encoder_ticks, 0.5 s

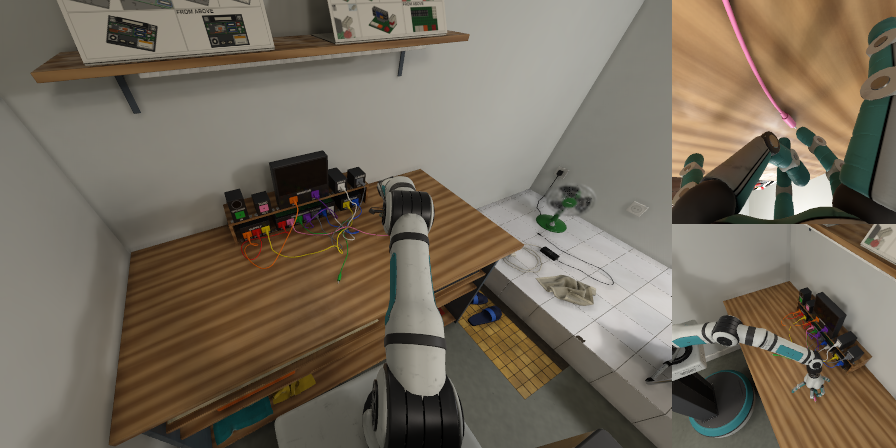R joints 30 66 56 -24 53 82, 656 -436 40, -5 -34 -94, -13 -93 34, 35, tips 0 28 100, 111 -36 130, 14 20 147, -14 20 147, -111 -36 130. Torso joints 683. Base. Camera 19 151 835, 67 -30 -68, -41 -91 0
2388,2796,2690,1777,2647,2978,35,0,28,100,111,-36,130,14,20,147,-14,20,147,-111,-36,130,683,0,0,2048

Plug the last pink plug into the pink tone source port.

2386,2834,2643,1776,2672,3037,35,0,28,100,111,-36,130,14,19,147,-14,19,147,-112,-37,129,683,0,0,2048
